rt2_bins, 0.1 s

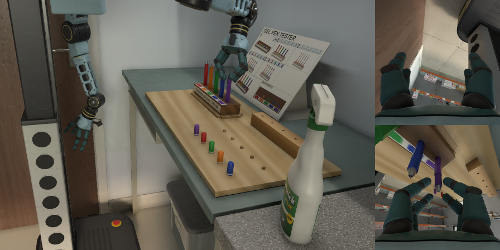R 482 -236 1061, -30 -29 -91, 70 -71 0, 21, tips 19 -19 131, 19 18 131, -19 18 131, -19 -17 131. L -20 284 642, -51 8 -86, 27 -93 -25, 112, tips 19 66 131, 19 -66 131, -19 -66 131, -19 66 131. Base. Camera 15 -1149 1323, 32 86 -40, 94 -32 5

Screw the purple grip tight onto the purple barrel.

0 130 128 128 128 129 170 210 128 128 128 128 128 128 128 128 128 128 128 128 128 128 128 128 128 128 0 128 128 128 128 128 128 128 128 128 128 128 128 128 128 128
